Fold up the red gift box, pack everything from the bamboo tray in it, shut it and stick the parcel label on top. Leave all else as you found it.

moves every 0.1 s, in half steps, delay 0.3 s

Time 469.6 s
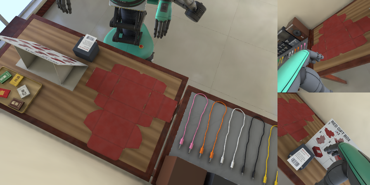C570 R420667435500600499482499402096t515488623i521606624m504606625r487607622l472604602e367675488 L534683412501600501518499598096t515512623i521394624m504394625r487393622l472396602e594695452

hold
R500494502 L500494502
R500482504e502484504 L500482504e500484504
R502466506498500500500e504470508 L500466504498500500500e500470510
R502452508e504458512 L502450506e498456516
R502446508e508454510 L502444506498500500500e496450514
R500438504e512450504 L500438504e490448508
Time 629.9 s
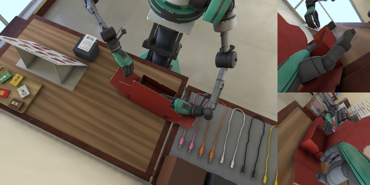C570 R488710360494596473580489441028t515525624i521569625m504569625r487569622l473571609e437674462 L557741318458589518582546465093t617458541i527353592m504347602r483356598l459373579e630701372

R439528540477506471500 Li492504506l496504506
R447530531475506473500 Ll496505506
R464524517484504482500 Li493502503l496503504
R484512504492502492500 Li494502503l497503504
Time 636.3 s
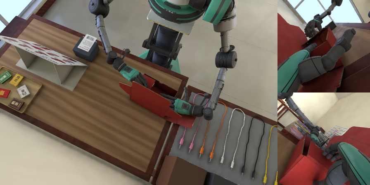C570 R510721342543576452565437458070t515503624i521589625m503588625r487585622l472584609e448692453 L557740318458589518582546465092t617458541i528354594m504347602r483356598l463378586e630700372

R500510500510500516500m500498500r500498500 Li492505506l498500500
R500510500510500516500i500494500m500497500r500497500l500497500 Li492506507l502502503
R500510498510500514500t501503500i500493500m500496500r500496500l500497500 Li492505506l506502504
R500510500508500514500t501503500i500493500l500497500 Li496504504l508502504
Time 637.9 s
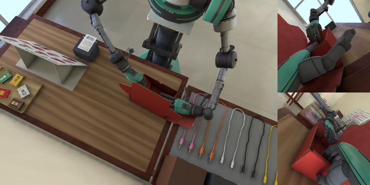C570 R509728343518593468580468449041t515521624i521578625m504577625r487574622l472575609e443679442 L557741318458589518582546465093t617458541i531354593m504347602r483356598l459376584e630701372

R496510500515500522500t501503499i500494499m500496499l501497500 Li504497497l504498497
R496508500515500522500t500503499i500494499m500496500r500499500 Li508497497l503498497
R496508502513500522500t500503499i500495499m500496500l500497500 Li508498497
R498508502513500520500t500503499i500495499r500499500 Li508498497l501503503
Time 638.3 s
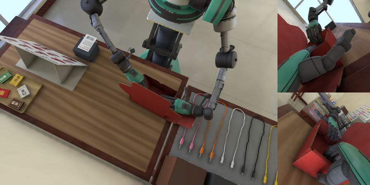C570 R509729343509596474582478447035t515525624i521575626m504575625r487573621l472573609e443677439 L557740318458589518582546465091t617458541i521356597m504347602r483356598l459375583e630701372

R498510502510500518500t500504500i500495500m500497500r500499500 Li506498497l499505506
R498514502t500505499i500495499m500497499r500499500l500499500 Li503498496l496504505
R498518502t500506499i500495499r500499500 Li497497496l496502503
R498522502t500506499i500493499m500496500r500499500l500498500 Li493500500l496503503
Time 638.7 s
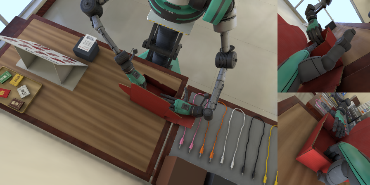C570 R507731344495598483584495446027t516529623i521571625m504571625r487573621l472569609e444675434 L557741318458589519582546466093t617458541i530354594m504347602r483356598l462374580e629700372

R496524502t501506499m500496500r500498500 Li492505507l498502503
Rt501507498i500492499 Li492506508l501502504
Rt501508498m500495499r500498500 Li495506508l504502503
Rt502509497i500491498r500498500 Li499507508l506502503
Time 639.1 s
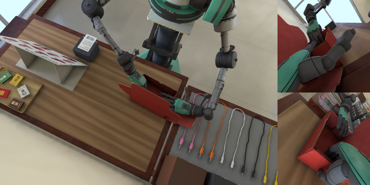C570 R508732344491598485584499446022t515533622i521569624m504570624r487571621l472568609e445675432 L558741318458589518582546465094t617458541i529350589m504347602r483356598l458376584e630701372

R494516502504500502500t502510497 Li505505505l506501501
Rt502512496i499490498m500495499r500498500 Li507499498l505500501
Rt502513496r500497499 Li507498497l502500500
Rt502514496i499489498m500494499 Li508496494l498501501
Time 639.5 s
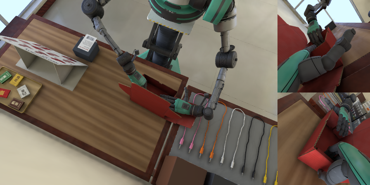C570 R508733344491598484584499446021t515533623i521569625m504569625r487570621l472567609e445676432 L557740318458589518582546465091t617458541i521357597m504347602r483356598l460377586e630701372

Li505495493l495499497
Rt503516494i500488497 Li499497497l495498497
Li495500502l495499498
R494514502502500498500t503518493i500486496m501493498 Li494502504l495499498
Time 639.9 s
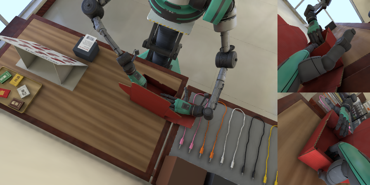C570 R508733344491598484584499446021t515533622i520569625m504569624r487569621l472567609e445676432 L557740318458589518582546465090t617458541i530358598m504347602r483356598l464376585e630700372

R494508502498500494500 Li493504505l496499497
R494502502496500490500t503520492m501492498 Li494501502l499498497
R496496502494500488500 Li496499498l502498497
R498492502494500488500t503522492i500483496m500490498r500497499l500499500 Li501497497l505497497
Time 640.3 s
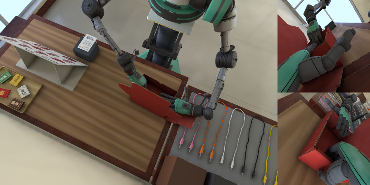C570 R508733344491598485584499446020t515533622i521569625m504569625r487569621l472567609e445676432 L557740318458589518582546465092t617458541i529355595m504347602r483356598l458374581e630701372

R498492500t503522491i499483495m500490497l500498500 Li506497497l507499499
R498494500498502496500t503523490i499483495m500490497r500497500l501497500 Li508498497l507500501
R498496500498502496500t503524490i499483495m500490497r501497500l501496500 Li508498497l505504506
R500496500498500496500t504524489i500484495r501497500l501497500 Li507498497l499505507
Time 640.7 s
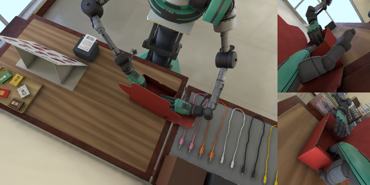C570 R508732344499598481584491447017t515535622i521567625m504568625r487568621l472567609e444677436 L557741318458589518582546465091t617458541i522356597m504347602r483356598l459371577e630701372

R500496500498500496500t504525488i500485495m500492497r500497499 Li503498497l497505507
R500498500t503523488i500486495m500492497r500497499l500496499 Li497497496l497506507
Rt503524488i499485495 Li493497496l497506507
Rt504525487m501491497l500495499 Li493497496l497506507
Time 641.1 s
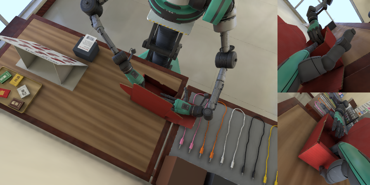C570 R507731344501598479584488447004t516541621i521560624m504561624r488565621l473565610e443677437 L557741318458589518582546466093t617458541i532354593m504347602r483356598l465373580e629701372

Rt504527486i499484494m501491497r500498500 Li493499498l498505506
Rt504529485i499482493m501490497 Li497500501l497504504
Rt504530484i499481492m500489496r500497500 Li501503505l496499498
Li503505506
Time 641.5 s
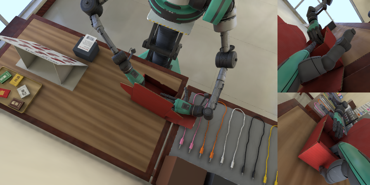C570 R507731344502598479584487447003t516541621i521559624m504561624r488563620l472564609e443677437 L557740318458589518582546465094t617458541i527351589m504347602r483356598l461378586e630701372

R498500498t505531483i499480492m500488495r500496499l500495499 Li503502503l499498498
R496500498 Li502502503l501497497
Li501502503l503497497
Li501501501l504497497
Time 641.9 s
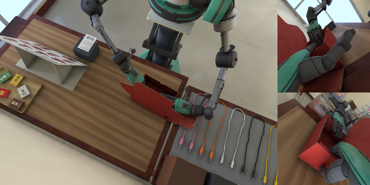C570 R507731345502598479584487447003t516542621i521559625m504560625r488563621l472564609e443677437 L557740318457589517581546465093t617458541i525352592m504347602r483356598l458379587e630701373

Li501498496l504497496
R498498498 Li501498496l502498496
Li500499498l498498497
Li499503504l494499497
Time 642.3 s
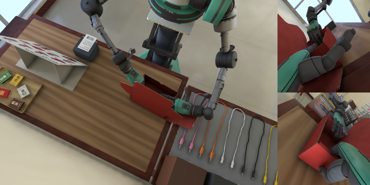C570 R507731344502598479584487447003t515541622i519559625m504560625r487562621l472564609e443677437 L557741318458589517582546465092t617458541i527355596m504347602r483356598l460374582e630701372

Li498502504
R500502498500502502500 Li498502504l495501501
R502504498502502506500 Li498503504
R502506496504502510500 Li499502503l499501502
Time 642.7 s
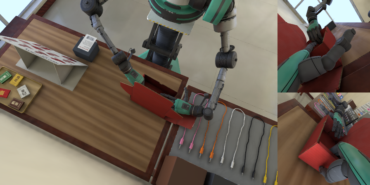C570 R507731344502598479584487447003t515541622i519559625m504560625r487562621l472564609e443677437 L557741318458589518582546465092t617458541i527354593m504347602r483356598l460372578e630701372

R504508494506502512500 Li501498498l503503505
R504510494506502512500 Li503498497l506504507
R504512496506502510500t504532481i501481491m501489494r501497499l500497500 Li504498497l508503505
R504514496506502510500 Li504498497l506501502
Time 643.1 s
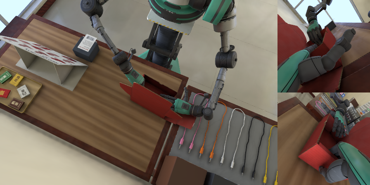C570 R507732344499598481584491447003t515541622i519559625m504560625r487562621l472563609e444676436 L557741318458589518582546465091t617458541i525357598m504347602r483356598l456372578e630701372

R504520498506502510500 Li502499498l502499498
R502522498506500508500t504534481i500483492l499497500 Li499501502l497498497
R502522500 Li497502503l494499497
Rt505535480i499482492m500491497r500497500l501497499 Ll494499497
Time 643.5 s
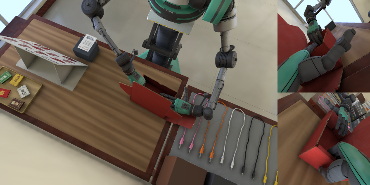C570 R507733344492599485584499446003t515540622i520557624m504559624r488560620l472560609e445676432 L557740318458589518582546465092t617458541i529355594m504347602r483356598l464375583e630701372

R500522500502500502500 Li498499499l494499497
Li498497496
hold
Rr500496499 L500500498t498511518i497513514m500526519r503528520l508508511
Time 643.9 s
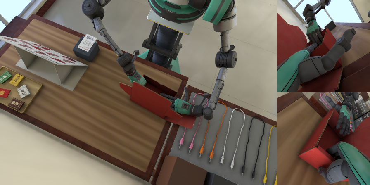C570 R507733343488598486584503446003t516539622i522557624m504558623r488559620l471559609e446675431 L557741319458589518582546465092t617458541i527356596m504347602r483356598l459374581e630701372

R502520502 L502474496t483525545i496541530m500556523r505546524l516523523
R502518502 L504448496t458531564m500554518r504544519l515521521e520486493
Re500498498 L508430494500498500500t429524561i498525514e528480493
R500516502 L512426494496496500500t413507539m499511500r500513501
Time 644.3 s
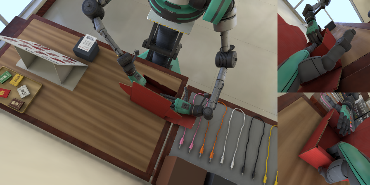C570 R507733343488598486584503446003t516539622i522557624m504558624r488559621l472558609e446675430 L557741319458589518582546465093t617458542i525354594m504347603r483356598l456373579e630701372

L520426491492494500500m499509500r500512500
L528430489490490498500t467497503m500512500r500511500l501500500
L534432487486488498500t491498500m500512500r500511500
L538434485484486498500t498495500m500512500r500512500
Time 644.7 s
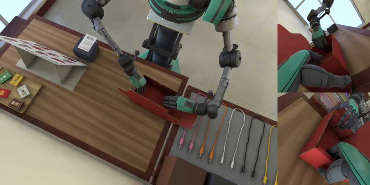C570 R507733343488598486584503446003t516539622i522557624m504558624r488559621l472558609e446674430 L559728318459590516583545466077t548493621i521397625m504405625r487405622l471396602e635697371

L542440485484486498500t499491500m500512500r500512500
L546450485488486498500t500491500m500512500r500511500
L552464483492486500500t500491500m500505500r500506500
L558476481496486500500t500497500i500499500r500499500
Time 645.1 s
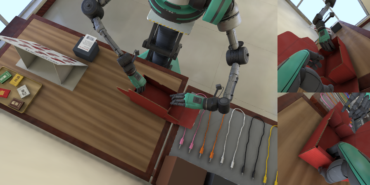C570 R507733343488598486584503446003t516539622i522557624m504558624r488559621l472558609e446674430 L564716316459591507585541467066t515489624i521397625m504418625r487418622l472396602e643694374

L561488478498486500500t500498499i500504501m500501500r500488500
L561494478500486500500t500501500i500501500m500503500r500501500l500502501
L559500478500488500500t500499500i500506500l500506503
L557502479500488498500i500510499r500506500l501508505
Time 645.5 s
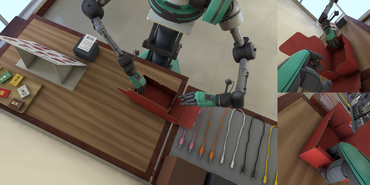C570 R507733343488598486584503446003t516539622i522557624m504558624r488559621l472558609e446674430 L575706312459591494589538474050t515478624i521397625m504429625r487430622l472396602e651690377

L552504481500488498500i500511500r500503500l501507504
L546506483502488500500t500498500i500511500l501509504e516490512
L540510483502490500500i500512500l500508503
L538512481500490500500t500498500i500512500l500509502
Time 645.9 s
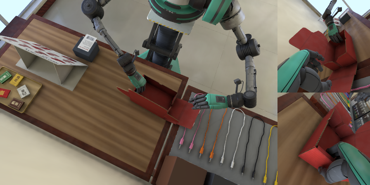C570 R507733343488598486584503446003t516539622i522557624m504558624r488559621l472558609e446674430 L587705308460591490591538482044t515477624i521405626m504432625r487430622l472401605e655688381

L534512483500490498500i500512500l500511501
L536510483500490498500i500512500l500513500
L536510483500490500500t501493499i500502500m500502500l500514500
L532510485500490500500t500500501i500502500m500499500l500500499
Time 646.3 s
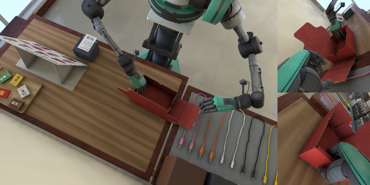C570 R507733343488598486584503446003t516539622i522557624m504558624r488559621l472558609e446674430 L595706306461591488592538488036t515476624i521418625m504432625r487431622l472410609e658687383

L520508489t500499500i500503500m500501500l500501500
Lt499503500i500504500m500499500l500503500
Lt500502500
hold
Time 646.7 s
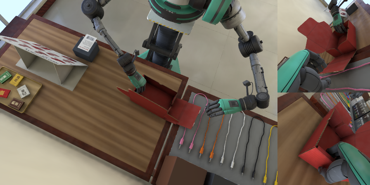C570 R507733343488598486584503446003t516539622i522557624m504558624r488559621l472558609e446674430 L602708302462591484592538495027t516472624i521427626m504433625r487431622l472426609e658687385

hold
hold
hold
L498502496
hold
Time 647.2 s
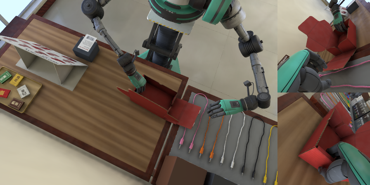C570 R507733343488598486584503446003t516539622i522557624m504558624r488559621l472558609e446674430 L603709302462591484593537496029t515475625i521431626m504432625r487431622l472429609e659687385

hold
hold
L496540498500504512500t500496500i500504500m500503500r500504500l500503500
L490578498503508522500t500496499i500503499m500501500l500504500
R502516500 L482594502503508528500t501489497i500506498m500503499
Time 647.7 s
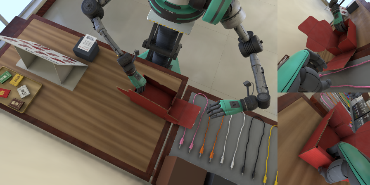C570 R507733343488598486584503446003t516539622i522557624m504558624r488559621l472558609e446674430 L603709301462591484593537496029t515475625i521431626m504432625r487431622l472429609e658687385

L478578505503506528500t500499500i500501500m500501500
L472558513503504524500t500493499i500504500m500502500
L468540517503502520500t501487496i500507498m500504499
L474524515t500501500i501496501m500501500
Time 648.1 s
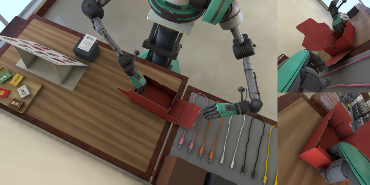C570 R507733343488598487584503446003t516539622i522557624m504558624r488559621l472558609e446674430 L601720302451586487587548493021t515470624i521435625m504434625r487435622l472432609e653693385

Lt499507502i501488504
L490506502500500498500i501486504m500497502
Li501488503m501498501
Li500490502
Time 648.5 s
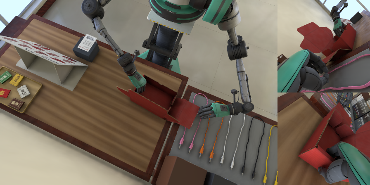C570 R507733343487598487584504446003t516539623i522556624m504557624r488558621l472558609e446674430 L597728304439578488579561493003t516460621i521446622m504438624r487435622l472432609e648699386

R500516502 L494500498t500504500i500489501m500497500r500497500l500497500
L488492500500502500500t500509500i500484500m500492500r500491500l500492500
L480484503500506500500t500514500i500478499m500487500r500486500l501487500
L474480503500508500500t500517500i500474497m500484500r500485500l500484500
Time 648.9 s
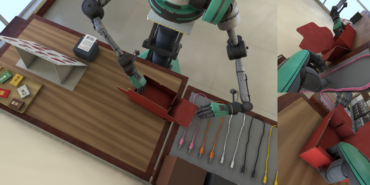C570 R507733343487598487584503446003t516539623i522557624m504558624r488558621l472558609e446674430 L596728305439578488579561493022t515471624i521434626m505434626r487435622l472432609e647700387

L474474503500508498500t500518500i500483498m500483500r500483499l500484499e504490492
L474470505500510498500t500515500i500489499m500486500r500486499l500488498e506488490
L470466507500512496500
L466466509500512496500i500499501r500496500l500497499
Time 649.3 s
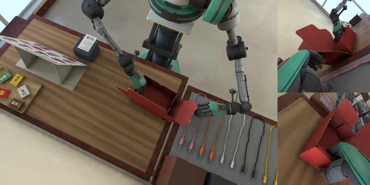C570 R507733343488598486584503446003t516539622i522557624m504558624r488558621l472558609e446674430 L592725305438578491578561490058t515487625i521408624m504419626r487419622l472416610e647700386

L464464507500514498500i500504501
L462468507500516500500i500506501l500499500
L460472507500516500500i500505501
L456478507502516502500
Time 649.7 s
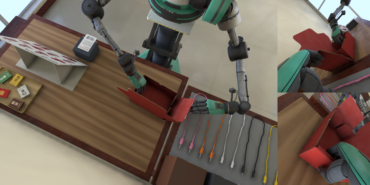C570 R507733343488598486584503446003t516539622i522557624m504558624r488558621l472558609e446674430 L586719307439579495579559483079t514499625i521402625m504408626r487408621l472407608e647697383

L456482507502516506500
L454488507504516508500i500501500m499499499
L454492507504516510500
L452498507504514510500
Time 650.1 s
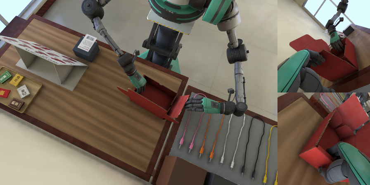C570 R507733343488598486584503446003t516539622i522557624m504558624r488558621l472558609e446674430 L578713309439579503576560475076t514499625i521407626m504408626r487407621l472406608e644697379

L450504509504514512500
L450510511504512512500
L450516511506508510500m501500501
L450522515506506510500i500498500
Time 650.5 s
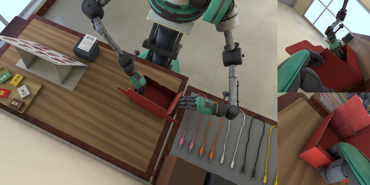C570 R507733343488598486584503446003t516539622i522557624m504558624r488558621l472558609e446674430 L569712312434575511569565469075t514499625i521409626m503407625r487407621l472406608e638698374

L450524517504504510500i500498499
L451528521504502508500m500501500
L456528519504500506500i500497499
L472518513
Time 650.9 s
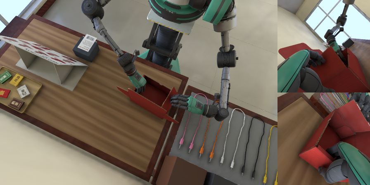C570 R507733343488598486584503446003t516539622i522557624m504558624r488558621l472558609e446674430 L559715315430569518562572467075t514499625i521409626m504407626r487407621l472406608e631701373

hold
Lt501499500
Li500501501
Lt501500500i500503501m500501500r500502500l500501500
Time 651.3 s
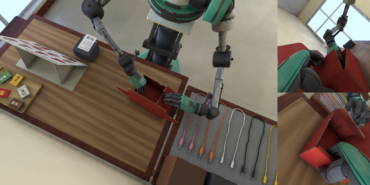C570 R507733343488598486584503446003t516539622i522557624m504558624r488558621l472558609e446674430 L552718318427566520559575468077t514500624i521406625m504408625r487407621l472406608e626704375

L498508498498500494500i500507501m500505500r500505500l500504501
L498512496494502488500i500505500r500505500
L496516496492502484500i500505500m500505500r500505500l500507501e512490492
L498516496490502482500i500505500m500505500r500505500l500508501
L500516494490500482500i500505500m500505500r500505500
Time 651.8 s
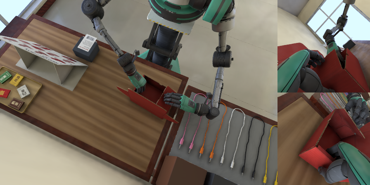C570 R507733343488598486584503446003t516539622i522557624m504558624r488558621l472558609e446674430 L552719318428567519559574468077t514500624i521407625m504409625r487409621l472408608e626704375

L498514494490500482500i500505500m500505500r500505500l500505500
L498516494492502482500i500501500m500501500r500505500l500505500
L500514494490502482500t500491500i500503500m500502499r500501500l500499500
L500514494492500482500
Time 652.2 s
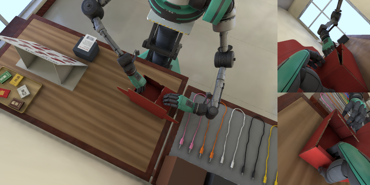C570 R507733343488598486584503446003t516539622i522557624m504558624r488558621l472558609e446675430 L552722317436575515567564463072t515500624i521412625m504414626r487416621l472417609e628702373

L500512496492500484500t500492500i500505500r500500501l500497500
L500510498492500484500t500494500i500506500m500504500r500503500l500502500
L500510498492500484500t500495500i500507500m500505500r500505500l500504500
L500512498492500486500t500495500i500507500m500505500r500505500l500505500
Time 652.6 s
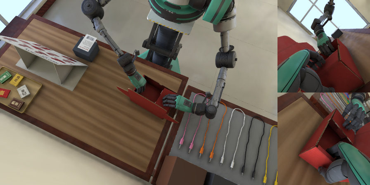C570 R507733343488598486584503446003t516539622i522557624m504558624r488558621l472558609e446675430 L552725317446583511574553458064t515494624i521414625m504415625r487419621l472418609e629700372

L500512496492500486500t500496500i500507500m500505500r500504500l500504500
L502512496492500486500t500496500i500507500m500505500r500504500l500504500
L502510496492500484500t500496500i500507500m500505500r500504500
Lt500496500i500507500m500505500r500504500l501503500
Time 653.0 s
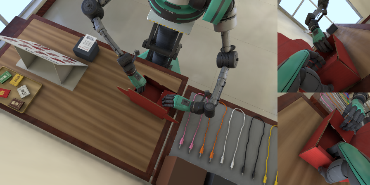C570 R507733343488598486584503446003t516539622i522557624m504558624r488558621l472558609e446675430 L552727317455589506578543455054t515487624i521418625m504419625r487423622l472421609e631699371

Lt500496500i500507500m500505500r500501500l501504500
Lt500496499i499507499m500506499r500502500l500504500
Lt500496499i499507499m500506499l500504500
Lt500496499i500507499m500506499l500504500
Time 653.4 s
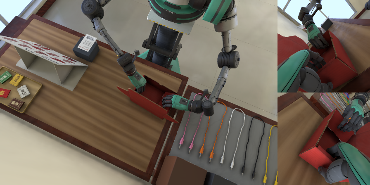C570 R507733343488598486584503446003t516539622i522557624m504558624r488558621l472558609e446675430 L553729316463593501582533453045t515483624i521422626m504423625r487427622l472425609e632698370

L502502498500500498500r500502499
L502504496498500496500t500496500i500506500
L504504496496500492500m500504500l500501500
L506504496494500490500t500496500m500505500l500502500
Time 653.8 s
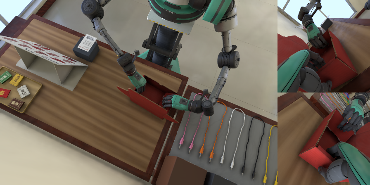C570 R507733343488598486584503446003t516539622i522557624m504558624r488558621l472558609e446675430 L553729316463593501582533453038t515479624i521426625m504427625r487428622l472430609e632698370

L506504494494500490500t500495499i500507498m500506499l500503500
L506506494496500490500t500494499i500508498m500507499l500503500
L506506494496500490500t500494499i500508499m500507499l500503500
Rt503535480i497481491m501491495r500496499l500500501 L508504494494500490500t500494499i500507499m500506499
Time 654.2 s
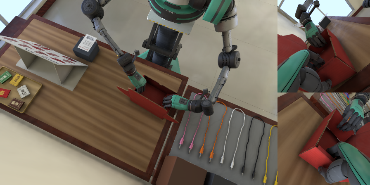C570 R507733343488598486584503446003t516539622i522557624m504558624r488558621l472558609e446675430 L553729316468595499583528452033t515476624i521428626m504429626r487430621l472432609e632698370

L508504494494498492500t500494499i500507499m500506499l500502500
L506504496496498494500t501493498i500508498m500506498
Lt501493498i499508498m500506498r500501500
Lt501493498i499509498m500507498l500502499
